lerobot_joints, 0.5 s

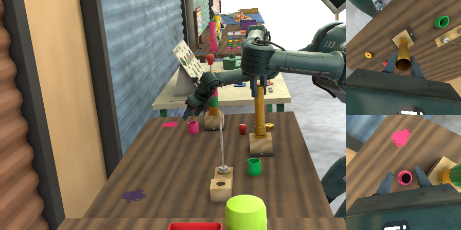R joints 66 30 -70 78 -150 88 84, 634 -256 797, 47 -39 -79, -65 -76 -1, 58. L joints 100 12 -84 106 -78 94 -131, 348 -25 944, 0 -1 -100, 72 70 0, 34. Torso joints 290. Base. Camera 362 1486 1339, 19 -94 -29, -98 -17 -10
{"right_j1.pos": 65.6, "right_j2.pos": 29.9, "right_j3.pos": -69.7, "right_j4.pos": 77.6, "right_j5.pos": -149.6, "right_j6.pos": 87.9, "right_j7.pos": 83.7, "right_grip.pos": 53, "left_j1.pos": 100.5, "left_j2.pos": 12.4, "left_j3.pos": -84.3, "left_j4.pos": 106.1, "left_j5.pos": -78.2, "left_j6.pos": 94.2, "left_j7.pos": -131.3, "left_grip.pos": 31, "t1.pos": 290.1, "forward.pos": 0.0, "left.pos": 0.0, "turn_left.pos": 0.0}

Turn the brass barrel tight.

{"right_j1.pos": 65.5, "right_j2.pos": 29.9, "right_j3.pos": -69.7, "right_j4.pos": 77.6, "right_j5.pos": -149.7, "right_j6.pos": 87.7, "right_j7.pos": 83.7, "right_grip.pos": 53, "left_j1.pos": 100.3, "left_j2.pos": 12.1, "left_j3.pos": -84.2, "left_j4.pos": 106.2, "left_j5.pos": -79.0, "left_j6.pos": 94.9, "left_j7.pos": -148.3, "left_grip.pos": 41, "t1.pos": 291.4, "forward.pos": -0.1, "left.pos": 0.0, "turn_left.pos": 0.0}
